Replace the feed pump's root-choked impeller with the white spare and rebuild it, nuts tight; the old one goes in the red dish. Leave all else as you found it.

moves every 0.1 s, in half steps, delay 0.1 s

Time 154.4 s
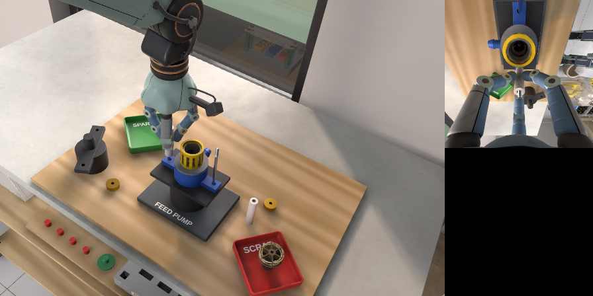C545 R485635386499600500412499453010t500487646i512507646m489507646e436530329

R500510500
hold
Ri488495494
hold
Rt500505497i491496496m509496495
Rt500502499i497498499m503498499
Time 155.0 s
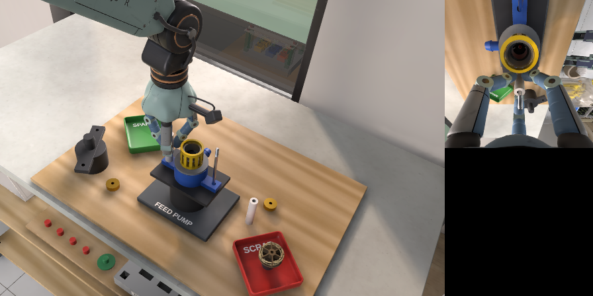C545 R485637386500600500412500453013t500486646i513507647m488507647e436530329

Rt500499500i501500500m499500500
Rt500497500i503501500m497502500
Rt500495500i504502500m496503500
Rt500489500i509505500m491505500
Rt500492500i506504500m493504500
Rm495502500
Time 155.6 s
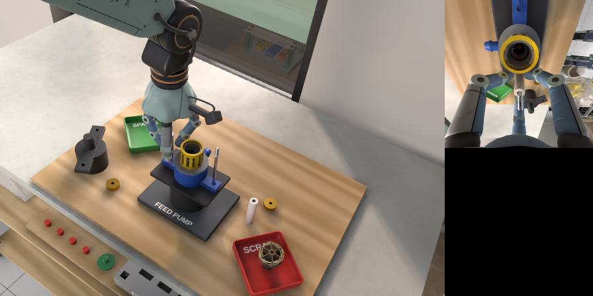C545 R485637386500600500412500453028t500478646i520511646m481511646e436530329

R500496500
R500480500
R500456500500502500500
R500422500500512500500
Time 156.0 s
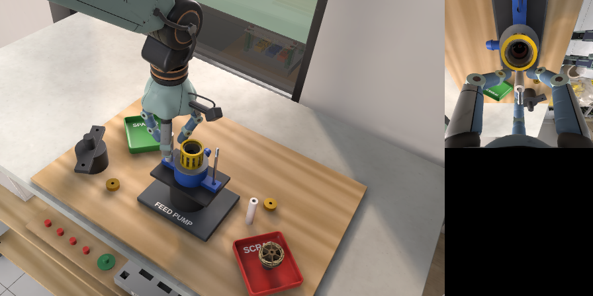C545 R485630386500600500411500455031t500477646i521512646m480512646e435529328

R501400498500522500500
R514410491500524500500
R534436485500522500500
R562472474500522500500
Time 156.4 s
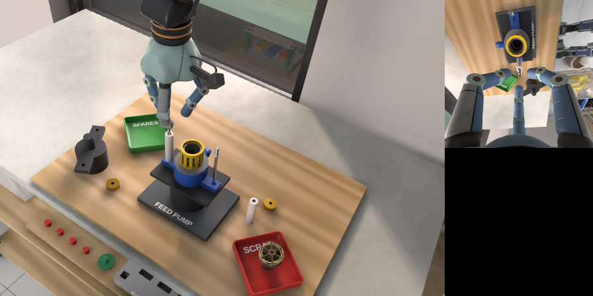C545 R491613384500600501404500471031t500477646i521512646m480512646e433526323

R583504462499526502500
R598524456499528502500
R606532452498530499500
R603536453500532497500
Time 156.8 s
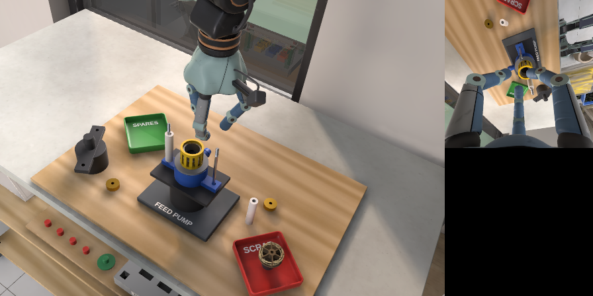C545 R509617375499600500401499490031t500477646i521512646m480512646e443530325

R595540457501530498500
R572554467500526500500
R547572480498524499500
R523590492500524497500
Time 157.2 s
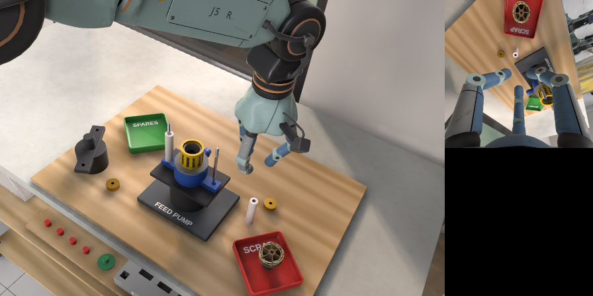C545 R526631368499600500401499513031t500477646i521512646m479512646e455538326

R507596498500522497500
R500576500500512500500
R500550500
R500522500
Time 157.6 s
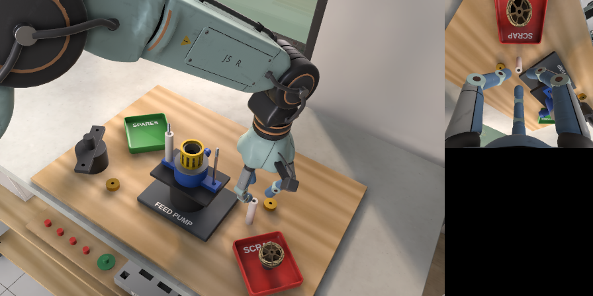C545 R527645367499600500402499521031t500477646i521512646m479512646e460543329

hold
R500500500
R500500500
R500502500
R500514500
R500532500
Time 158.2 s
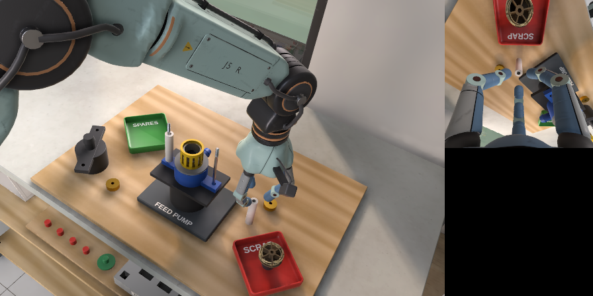C545 R526647367500600500402500521031t500477646i521512646m479512646e460543330

R502546501
R502550501
R500542500
R500526500
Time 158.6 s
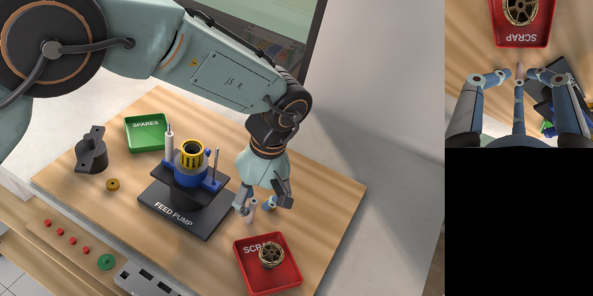C545 R527656367499600500402499521031t500477646i521512646m479512646e463547332

R498512499
R500502500
hold
hold
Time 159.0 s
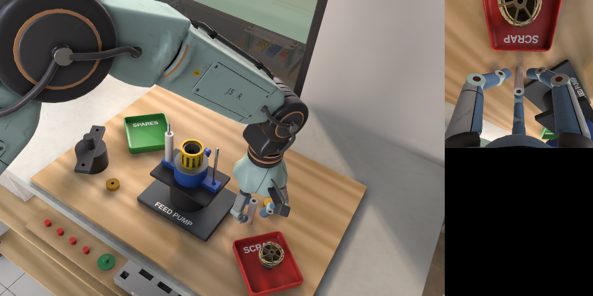C545 R527659367500600500402500521031t500477646i521512646m479512646e464548332

R500500500t500505500i495497500m505497500
Rt500511500i490494500m510494500
Rt500511500i490494500m510494500
Rt500502500i497498499m503498499
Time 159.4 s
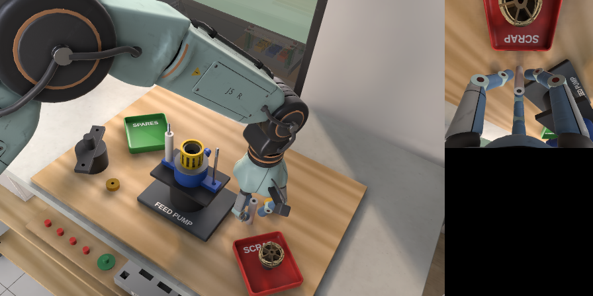C545 R527659367500600500402500521013t500486647i513507647m487507647e463548332

Rt500505498i493496496m507496496
Rt500508496i489494494m510494494
R500498500
R500486500500502500500
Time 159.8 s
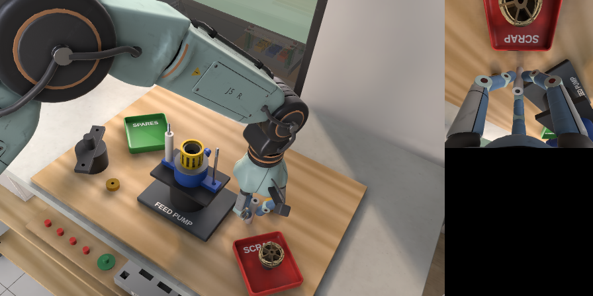C545 R527658367500600500402500521011t500486646i511507646m488506645e463548332

R500470500500506500500
R500444500500510500500i491494495m509495495
R498418499500514500500
R496398499500516500500
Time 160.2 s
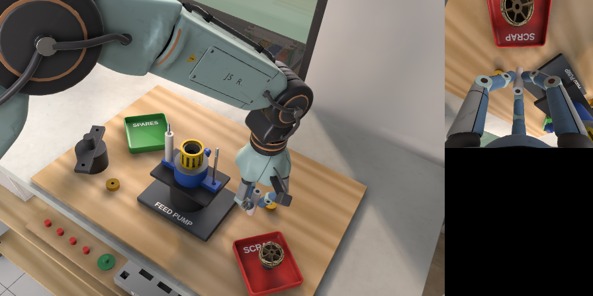C545 R527647367500600500404500528011t500486646i511507646m488506645e460543329

R492388501500518500500
R475390506500520500500
R457396510499520502500
R443402512499518502500
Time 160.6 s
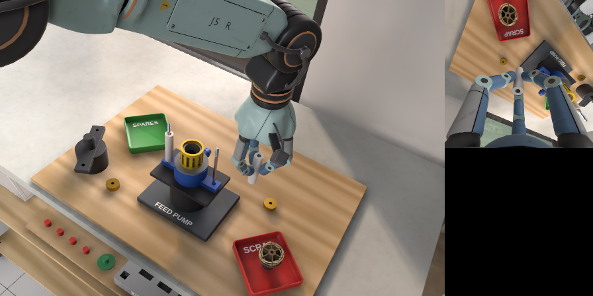C545 R520620369500600500410500543011t500486646i511507646m489506645e450534325

R436414515500516500500
R442436514500514500500
R452460511499512502500
R472492507500508503500
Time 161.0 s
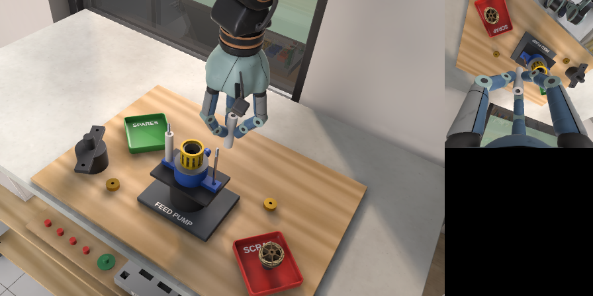C545 R509608371501600500414501551011t500486646i511507646m489506645e440528321

R488512503500504503500
R496514502
hold
hold
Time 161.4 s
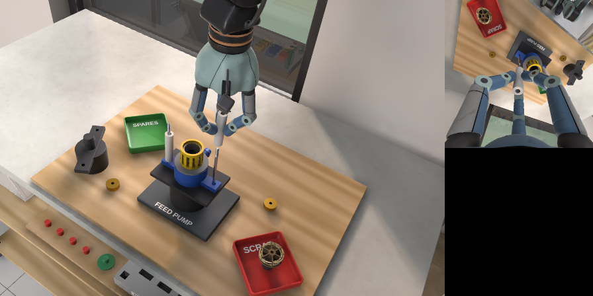C545 R507610372500600500415500553011t500486646i511507646m489506645e439527322

hold
R501508498
R501514498
R501518498
R500522500
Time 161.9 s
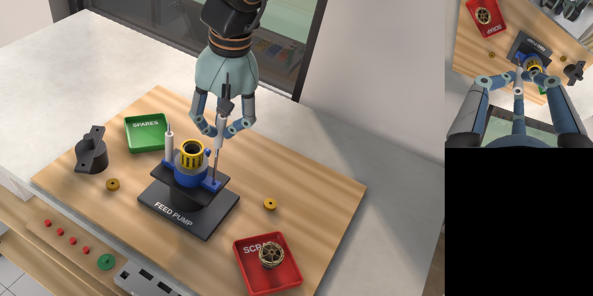C545 R507612372500600500415500553011t500486646i511507646m489506645e440528322

R500532500
R500544500
R500562500
R500576500
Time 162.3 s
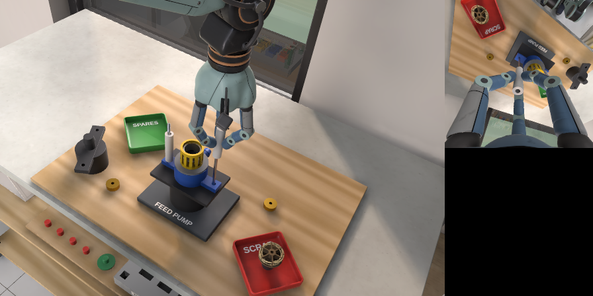C545 R507623372500600500415500553011t500487646i511507646m489507645e442529324

R502572501
R503558500
R501538498501500498500
R500522500
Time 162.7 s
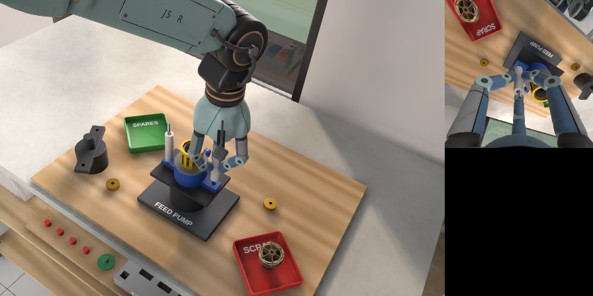C545 R507635372500600500415500553010t500487646i511507646m489507645e445532326

R500512500
hold
Ri491493495m508494496
hold
Rt500505498i493494496m506495497
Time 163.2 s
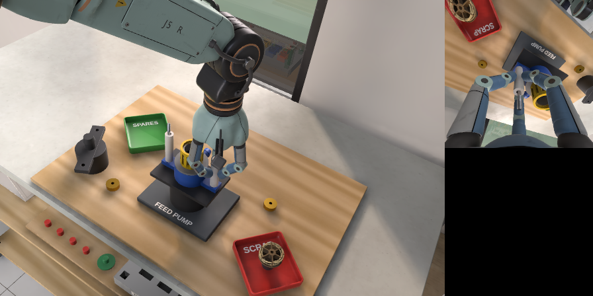C545 R507637372500600500415500553012t500486646i512507646m488507646e445532327

Rt500502499i498498499m502498499
Rt500499500i501501500m499501500
Rt500497500i503502500m498502500
Rt500495500i504503500m496503500
Rt500486500i512506500m488506500
Rt500489500i510505500m490505500
hold
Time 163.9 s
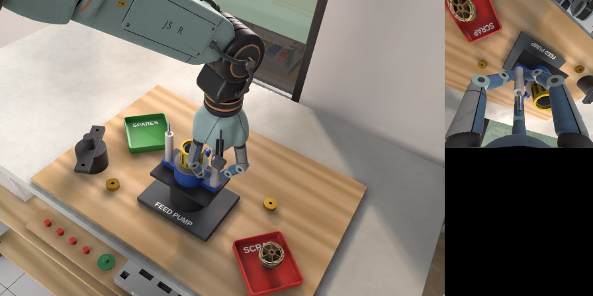C545 R507637372500600500415500553028t500477646i519511646m481511646e445532327

Rm497502501
Rt500499501
R500496500
R500480500
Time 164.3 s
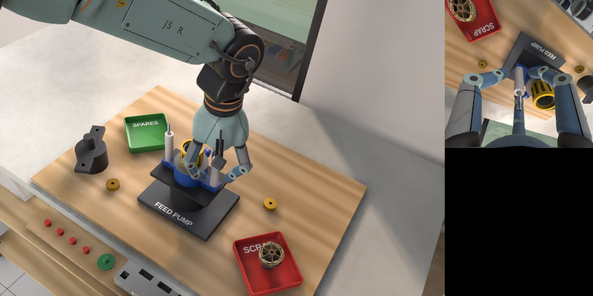C545 R507636372500600500415500553039t500472647i524514646m476514647e445532327

R500458500
R497430500
R493412502
R482416507500502500500
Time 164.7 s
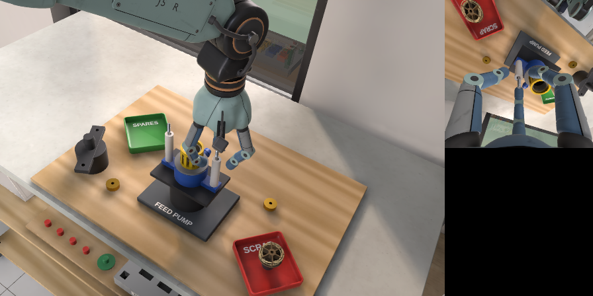C545 R507623372500600500415500553039t500472647i524514646m476514647e441529323

R470434513
R452460521
R436482529
R418506536
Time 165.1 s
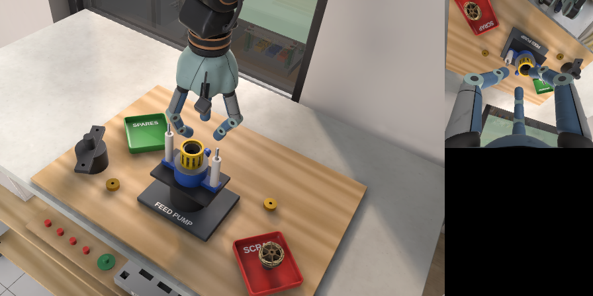C545 R495613377501600500416500554039t500472647i524514646m476514647e434525321

R407526540
R399538544
R398542546
R396544545
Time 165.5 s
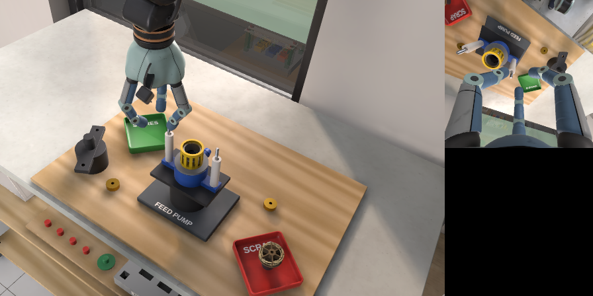C545 R472621387501600500416501554039t500472647i524514646m476514647e427523321

R395544546500502503500
R398546546
R402550544
R417556538
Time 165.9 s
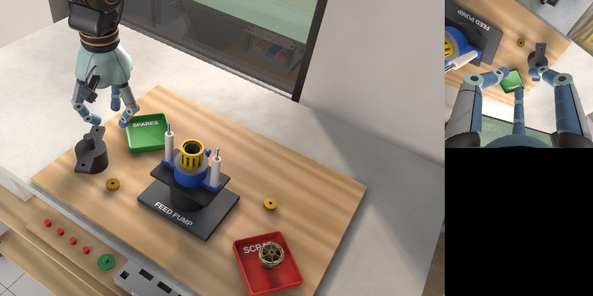C545 R453630396501600499416501554039t500472647i524514646m476514647e424525326

R434560528
R460554517
R484540508
R496520502
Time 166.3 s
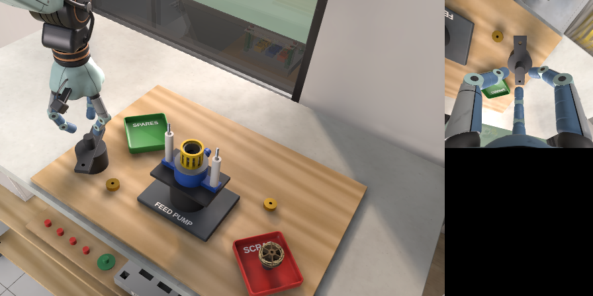C545 R443641400500600500416501554039t500472647i524514646m476514647e423528332

hold
hold
hold
R502512501
R502528501
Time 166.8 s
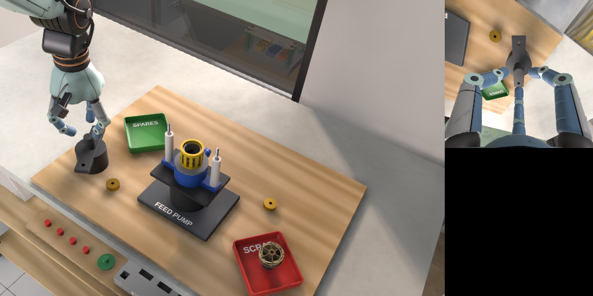C545 R443643400500600500416500554039t500472647i524514646m476514647e424528333

R502540501
R500542500
R500534500
R500520500
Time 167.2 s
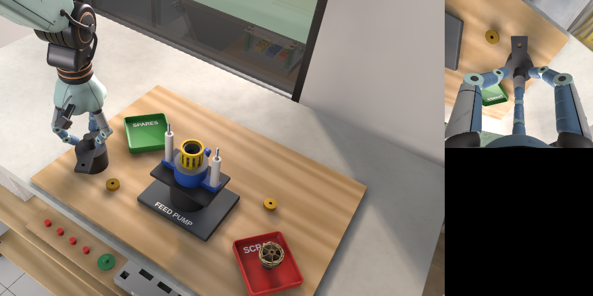C545 R443651400500600500416500554039t500472647i524514646m476514647e425531337

R501510498
hold
R500500500
hold
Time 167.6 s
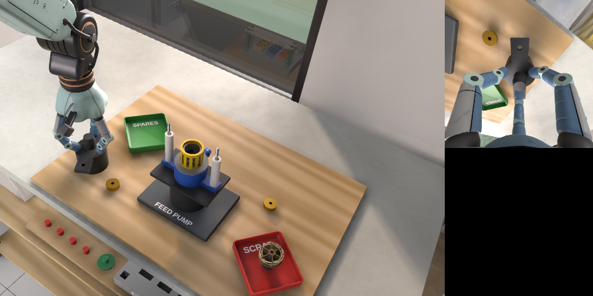C545 R443653400500600500416500554039t500472647i524514646m476514647e425532338

Rt500507500i496498501m506497500
Rt500513500i491495501m511494500
Rt500513500i490494501m511493500
Rt500506500i489494500m510494500
Rt500501499i494497499m506496499
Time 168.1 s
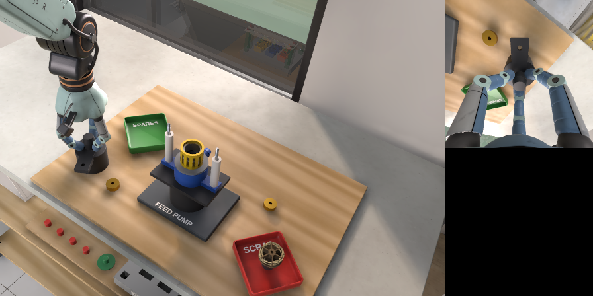C545 R443653400500600500416500554019t500484648i516509648m485509648e425532338

Rt500506498i495497497m505497497
Rt500512494i488493492m512493492
Rt500518492i481490488m519490488
R500498500t500517491i480489487m520489487
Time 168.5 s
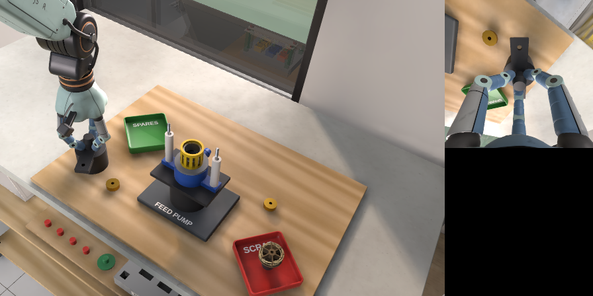C545 R443653400500600500416500554016t500485647i515509647m486508647e425532338

R500484500500496500500
R500464500500490500500m519488488
R501432498500480500500i481488488
R504406498500470500500t500515492
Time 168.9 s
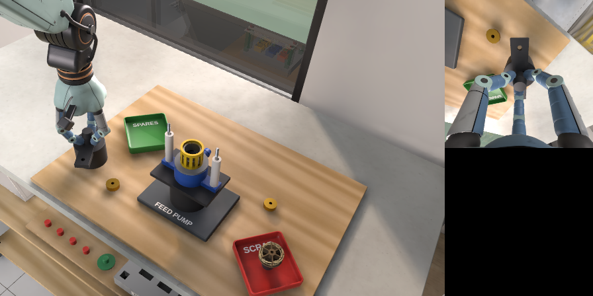C545 R443645400500600500412500547016t500486646i515509647m486508647e424529333

R515396494500468500500
R530398487500468500500
R544408481500466500500
R561418476498466499500
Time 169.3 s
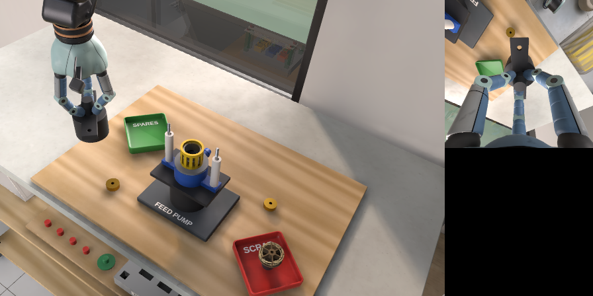C545 R451621397500600501402500520016t500485647i515509647m487508647e422523323

R578428469498466499500
R592436464498464499500
R600440460498462499500
R603442460498462499500
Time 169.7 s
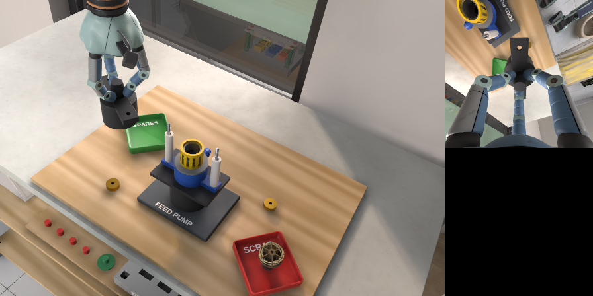C545 R469608390500600500400500496016t500485647i515509647m487508647e424522318

R600448460498464499500
R596458462500466497500
R581482468500470497500
R564510475498476499500
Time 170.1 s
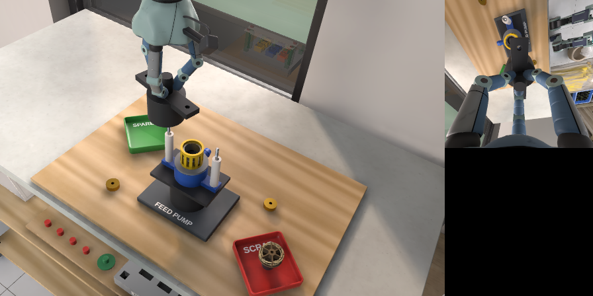C545 R489599382500600501404500471016t500485647i515509647m487508647e430523319

R545542484498478499500
R530564490500476500500
R514560495500480500500
R504542498500486497500
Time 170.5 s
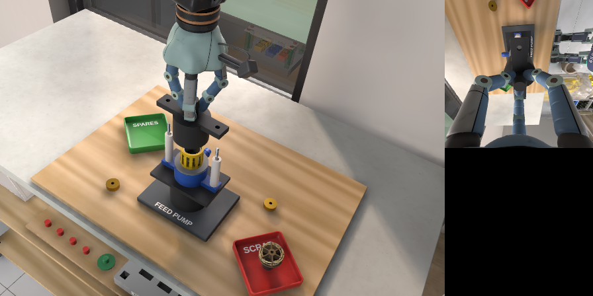C545 R496610379499600500410499456016t500485647i515509647m487508647e435526322

R500520500
R500506500
hold
hold
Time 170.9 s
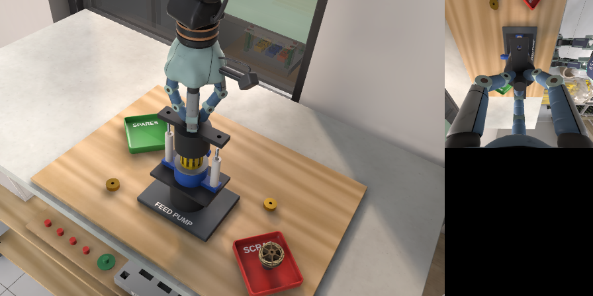C545 R496613379500600500412500453016t500485647i515509647m487508647e435526322

R499508502
R500518503500502500500
R502524501
R500524500
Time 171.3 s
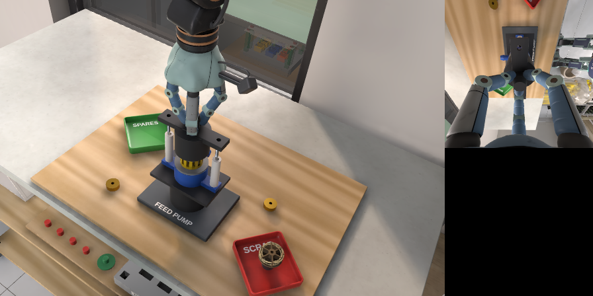C545 R496617379500600500411500454016t500485647i515509647m487508647e436527323

R500526500
R500528500
R500526500
R500520500
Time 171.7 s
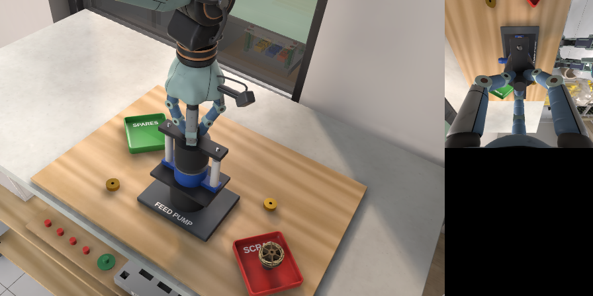C545 R496622379500600500411500454016t500485647i515509647m487508647e437528324

R500512500
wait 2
Rt500508497i490494495m510494495
Rt500501500i499500500m501500500
Rt500498500i502501500m498501500
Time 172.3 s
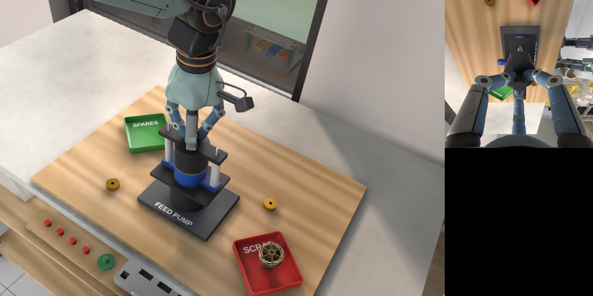C545 R496624379500600500411500454018t500485647i516509647m486509647e437528325

Rt500496500i503502500m496502500
Rt500489499i508505499m491505499
Rt500488499i510506499m490506499
Rt500492500i510506500m490505500
Ri503501500m495503500
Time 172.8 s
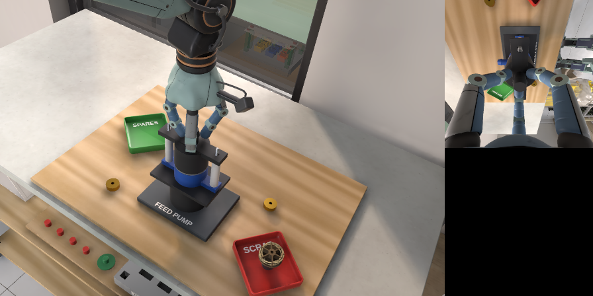C545 R496624379500600500411500454037t500474646i524514646m478513646e437528325

R500488500500502500500i499499500m499500500
R500470500500504500500i497498500
R504448501500506500500m501499501
R511432498500508500500
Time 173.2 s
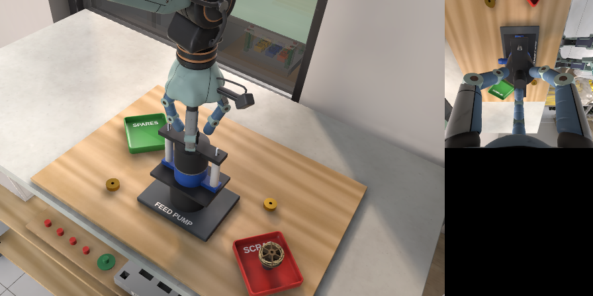C545 R496619379500600500410500456040t500472647i524514646m475514646e436527323

R530448497500510500500m501499500
R552492497500510500500
R575534496499512502500
R591562496499512502500
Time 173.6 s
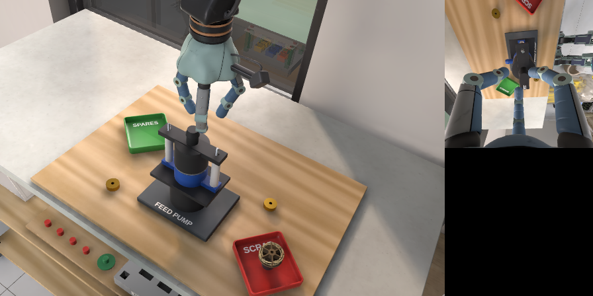C545 R505613379500600500407500463039t500472647i524514646m476513646e442530326

R598574496500514500500
R599576495501516498500
R594578495501514498500
R584584495501514498500
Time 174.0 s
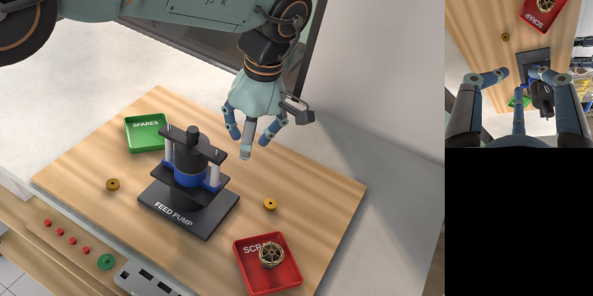C545 R526628378499600500404499473039t500472647i524514646m476513646e459544332

R562592497501514498500
R534598498501512498500
R514588501501510498500
R504562501500508497500
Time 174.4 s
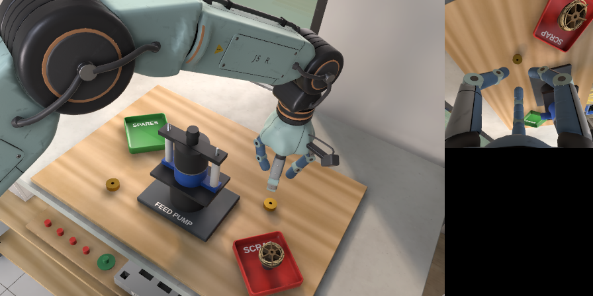C545 R537649377499600500402499482039t500472647i524514646m476513646e469556335

R502534501
R500514500
hold
hold
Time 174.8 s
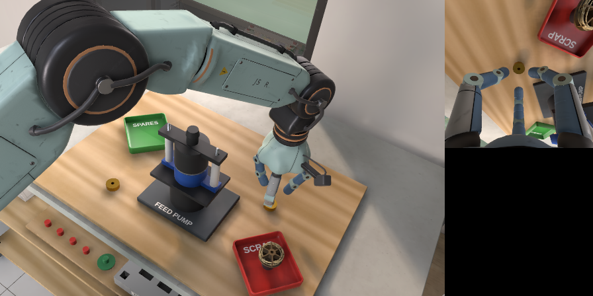C545 R538655377500600500401500485039t500472647i524514646m476513646e470558336

R500512500
R500526500
R502538501
R502544501
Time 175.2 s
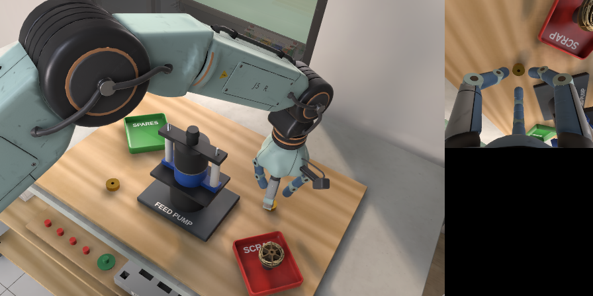C545 R538659377500600500401500485039t500472647i524514646m476513646e471560337

R502536501
R500520500
R500510500
hold
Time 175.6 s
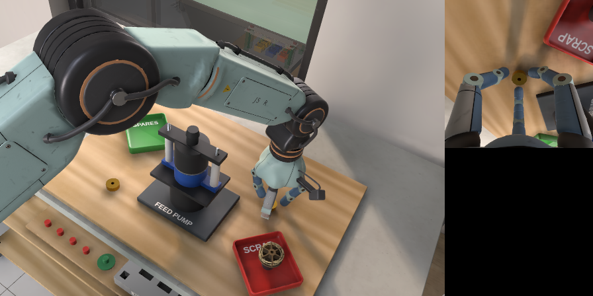C545 R538666377500600500401500485039t500472647i524514646m476513646e472562337

hold
hold
Rt500512500i490495500m510495500
Rt500504499i497498499m504498499
Rt500504500i497498500m503499500
